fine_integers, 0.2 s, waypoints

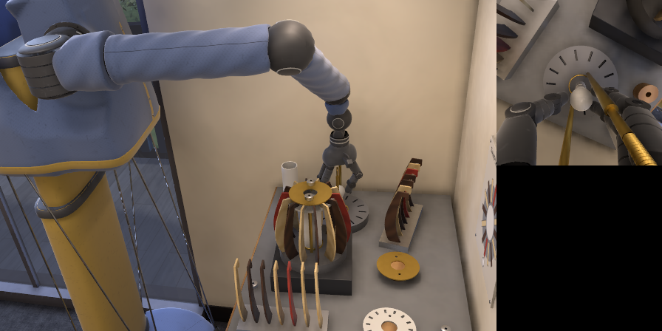R 747 130 113, 0 0 -100, -94 -35 0, 36, tips 0 -30 176, 15 29 179, -15 29 178. Base. Camera 760 -1311 1071, -18 84 -51, 98 16 -10
74747,12997,11299,-25760,17962,22,3642,0,-2986,17642,1517,2939,17855,-1517,2874,17831,0,0,0

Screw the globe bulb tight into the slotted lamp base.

74740,13010,11299,-25441,18407,44,2813,0,-2709,17692,1517,2560,17805,-1517,2547,17782,-17,24,-2
